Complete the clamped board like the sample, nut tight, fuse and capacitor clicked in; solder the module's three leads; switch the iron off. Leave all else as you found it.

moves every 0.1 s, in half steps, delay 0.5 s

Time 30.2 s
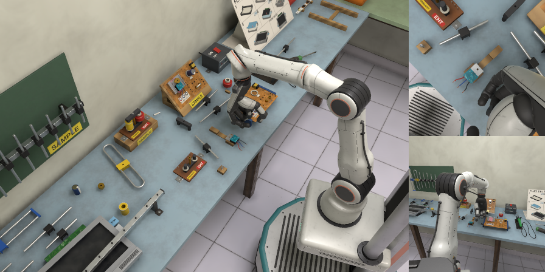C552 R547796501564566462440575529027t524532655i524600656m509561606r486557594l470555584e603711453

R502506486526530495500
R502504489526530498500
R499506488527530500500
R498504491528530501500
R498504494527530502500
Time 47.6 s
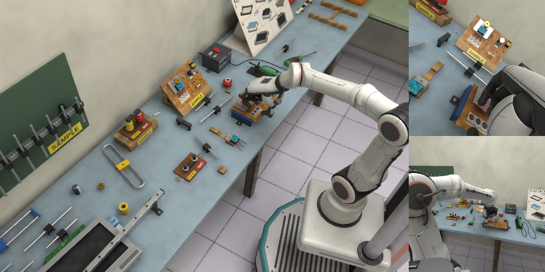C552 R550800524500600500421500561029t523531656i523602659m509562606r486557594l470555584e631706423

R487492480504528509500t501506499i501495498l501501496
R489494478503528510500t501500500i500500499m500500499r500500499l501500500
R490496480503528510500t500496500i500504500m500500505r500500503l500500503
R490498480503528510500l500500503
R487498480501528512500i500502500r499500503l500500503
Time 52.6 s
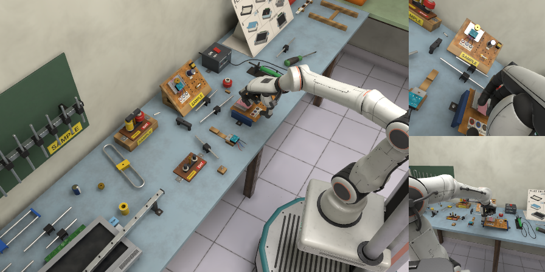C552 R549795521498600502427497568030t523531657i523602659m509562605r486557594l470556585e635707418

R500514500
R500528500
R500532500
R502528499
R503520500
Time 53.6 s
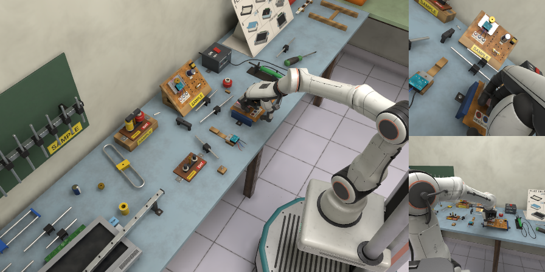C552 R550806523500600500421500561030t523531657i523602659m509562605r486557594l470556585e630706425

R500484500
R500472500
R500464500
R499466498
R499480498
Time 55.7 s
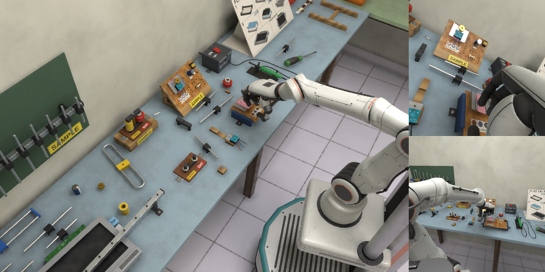C552 R546793517489599508447487584026t524534655i523600656m509562605r486557593l470556584e642709413

R484502475500538517500
R484504472498540521500
R483508470497540522500
R482510469497542522500
R483514470495542524500
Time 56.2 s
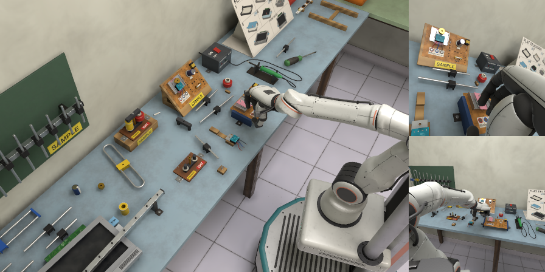C552 R543792512480597514474481595027t524533655i523600656m509562606r486557594l469556585e649710414

R483518470494540525500
R483522470491538524500
R482522469491538524500
R484522472490534523500
R488520477490530520500
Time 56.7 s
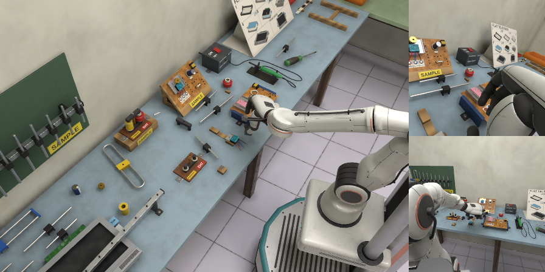C552 R537793504468591524515480597027t524533655i523600656m509562606r486557594l469556585e649709423

R494514485492520513500
hold
hold
R496522501498500501500
R488542501498504501500
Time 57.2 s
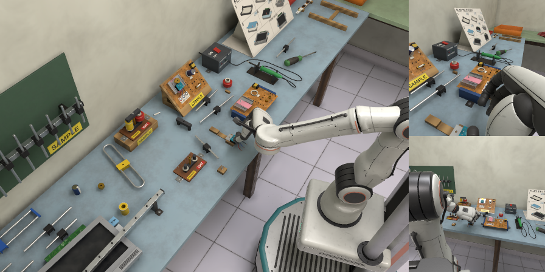C552 R532797496456584533552493585027t524533655i523600656m509562606r486557594l469556585e639706429

R485548504
R485542506500502500500
R489536508
R490528510
R495514506
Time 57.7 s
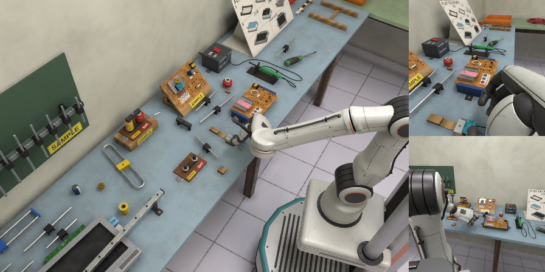C552 R530801494454582534559500580027t524533655i523600656m509562606r486557594l469556585e634706430

hold
hold
hold
R502500499
hold
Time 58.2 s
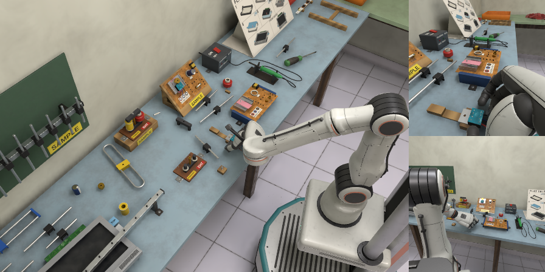C552 R526812496455582535561500579027t524533655i523600656m509562606r486557594l469556585e623705432

R502500499
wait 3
Rt500507500i500495500
hold
Ri501495500
Ri501495500
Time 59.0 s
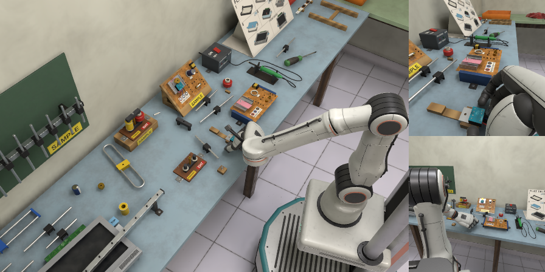C552 R526813496455582535561500579027t524533655i523600656m509562606r486557594l469556585e622705432

Ri501495500
Rt500501500i500495500
Rt500502500i500495500
Rt501500500i500499500
Rt501503498i501496498m500500498r500500499l501500499
Rt501507497i502493496m500499495r500500496l501501496
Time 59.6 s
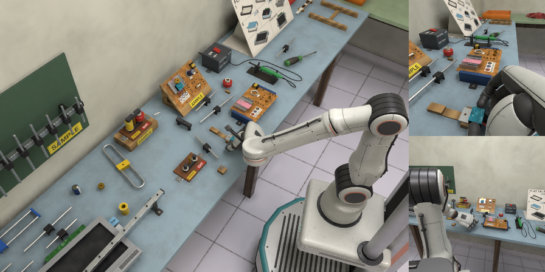C552 R526813496455582535561500579016t524540655i525593657m509562606r486557594l469556585e622705432

Rt501510496i502490495
Rm500500495r500500496l501501496
Rt500511496i501490496m500500495r500500496l501501497
Ri501489496r500501496l501501497
Rm500500496r500501496l500501497
Rt501511496m500500496r500501496l500501497
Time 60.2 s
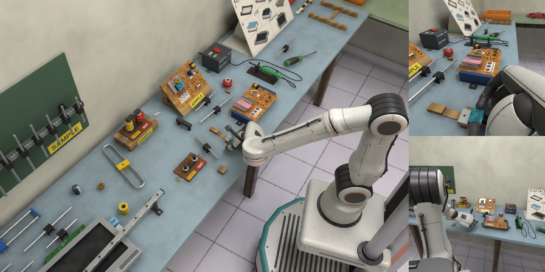C552 R526813496455582535561500579013t525541654i525589656m509561603r486557592l470556583e622705432

Ri502488495m500500496r500501496l500501497
R500488500m500501496r500501496l500501497
R500468500t501512495l500501497
R501444504m500502498r499502498
R506424511
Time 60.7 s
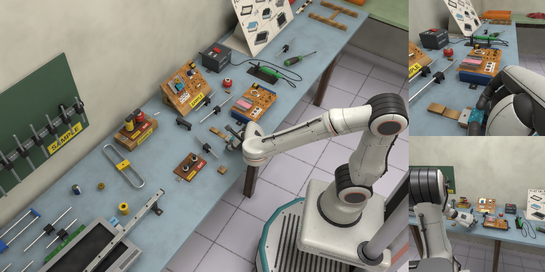C552 R526812496455582535561500579012t524542654i525589656m509561596r486558586l470558577e622705432

R510418530
R519426558m500501499r500502499
R529444581
R533460593500500500500
R535480596
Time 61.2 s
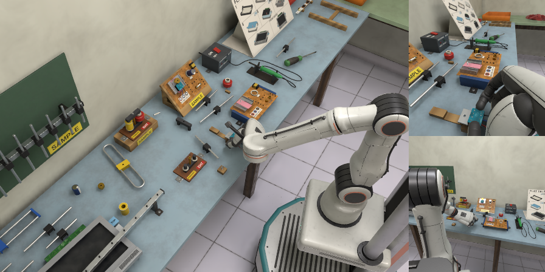C552 R526806496455582535561500579013t524542655i525589656m509563590r486559580l469560573e626705431

R536496601
R535514599
R534528592
R526540568
R515550536
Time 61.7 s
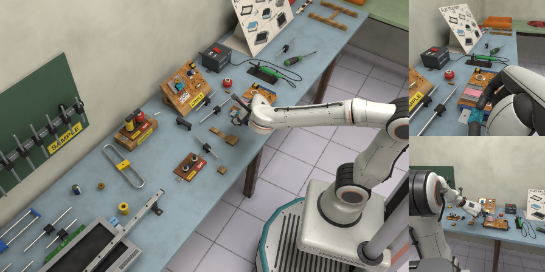C552 R532789513455583534561501580013t524542655i525589656m509564589r486561580l469560572e635706428

R505544514
R501524502
hold
hold
hold
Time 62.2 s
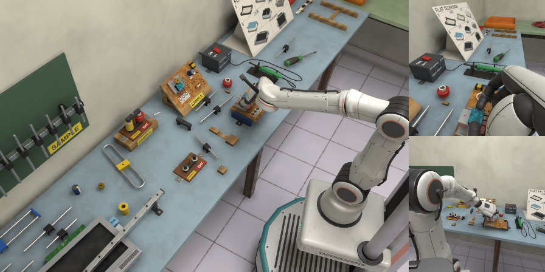C552 R541793537455583533560501580013t524542655i525589656m509564589r486561579l469560572e629705429

R502502499505502494500
R500504497509502488500
R499508498506502491500
R500510500
R500512500
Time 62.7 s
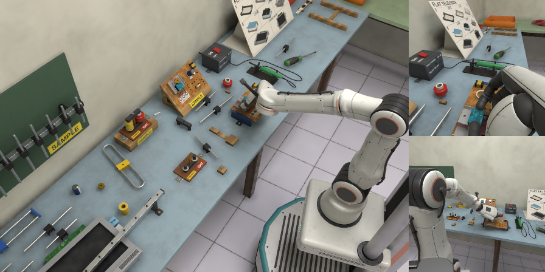C552 R541799539455582535561500579013t524542655i525589656m509564589r486561579l469560572e627705431

R502514499
R500516500
R500516500
R500510500
hold
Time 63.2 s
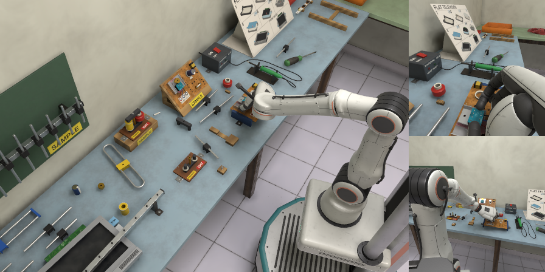C552 R541801539461583539562493578013t524542655i525589656m509564589r486561579l469560572e624705432

hold
Rt499506498i501494498
Rt499500500i500499500
Rt500499500i500501500
Rt500498500i500502500
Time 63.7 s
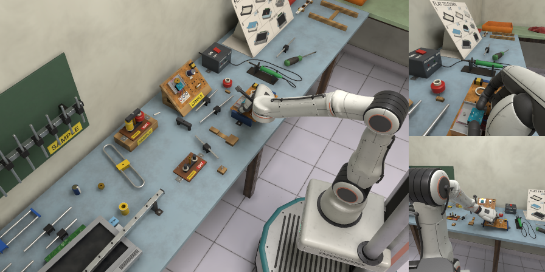C552 R541804539460583539562493578013t525542654i525589656m509564589r486561579l469560572e623705434

Rt500497500i500503500
Rt500497500i500503500
Rt499497500i499504500
Rt499499500m500499504r500499502l500499502
Rm500498509r500500505l501496504
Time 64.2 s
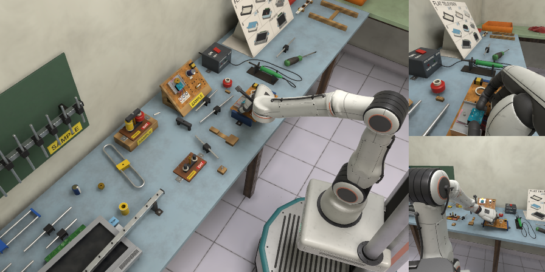C552 R541804539460583539562493578014t525541654i525589657m509564589r486561579l469560572e623705434

Rm500497510r500499506l500498506
R501488502m500499508r500499505
R501468502m500500506r500496506l501500504
R494454495502498499500m500501504r500497505l501500504
R479448486499494496500m500500503r500498505l501500502
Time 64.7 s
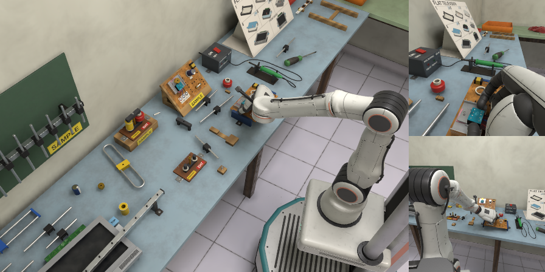C552 R541805539460583539562493578020t525537654i524594657m509564590r486561580l469559573e622705434

R458456471498490491500m500500502l500500502
R434472455499484486500r500500503l500500502
R415486444500480483500m500500501
R410490440500478483500l501499502
R410490440498476481500
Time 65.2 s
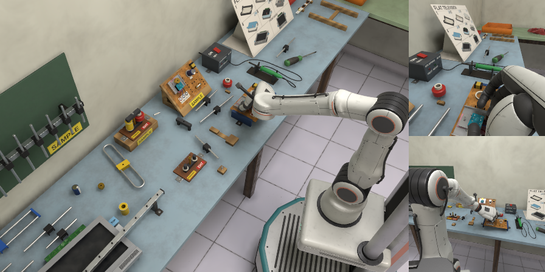C552 R541799539460583539561493579019t524538654i524595657m509562603r486557590l469557580e625705432

R411490442497476482500
R412488443496476485500
R411488442496476485500
R414488442496476485500
R419490446495478486500
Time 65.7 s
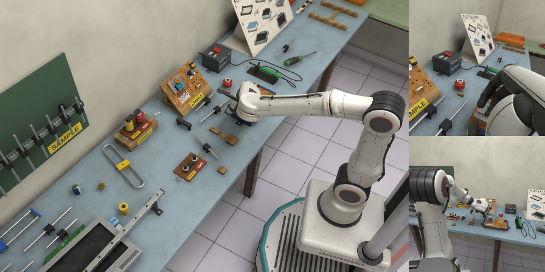C552 R523792527467588533548486586019t524538654i524595657m509561605r486557594l469556583e620705434

R434492455496480491500
R452494469498486494500
R474496482498490497500
R491498494
hold
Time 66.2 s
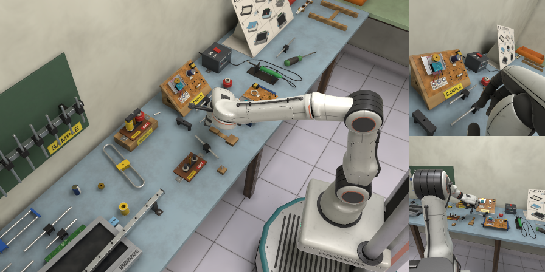C552 R500789510476594525526481595019t524538654i524595657m509561605r486557594l470556584e607707436

R503498500
hold
hold
hold
R501496502
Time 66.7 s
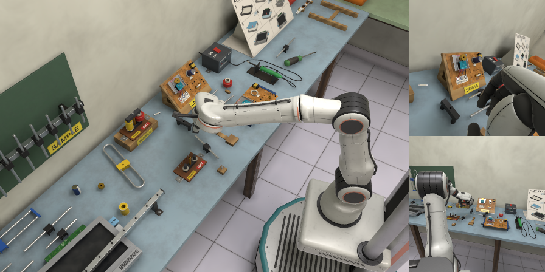C552 R488788503480596520514482597019t524538654i524595657m509561605r486557594l470556584e600709436

hold
hold
hold
B503503500
B511511500
B521522500
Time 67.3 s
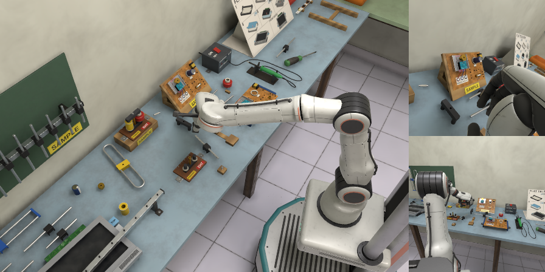C552 R488787503479596520514483597019t524538654i524595657m509561605r486557594l470556584e600709436

B530533500
R499500498 B536539500
B538541501
B536539501
B531533500
B522524500
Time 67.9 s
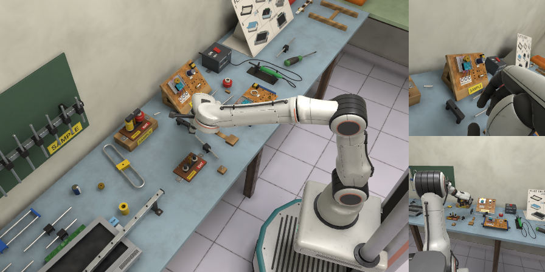C552 R483787500479596520514483598019t524538654i524595657m509561605r486557594l470556584e595709433

B511512500
hold
hold
hold
hold
